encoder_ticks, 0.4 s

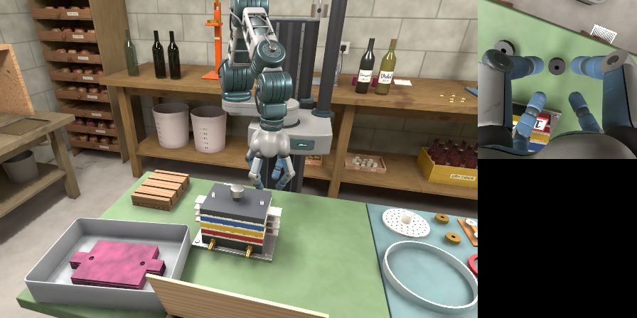R joints 86 -112 27 104 0 49 -36, 422 7 70, 0 0 -100, 46 89 0, 55, tips 0 -37 157, 36 0 157, 0 37 157, -37 0 157. Torso joints 545. Base. Camera 1117 77 510, -86 -19 -48, -22 98 1
3023,774,2357,3232,2047,2604,1636,55,0,-37,157,36,0,157,0,37,157,-37,0,157,545,0,0,2048

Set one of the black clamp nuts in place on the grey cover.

3014,782,2426,3252,2047,2515,1638,42,0,-30,157,28,0,157,0,29,157,-28,0,157,545,0,0,2048
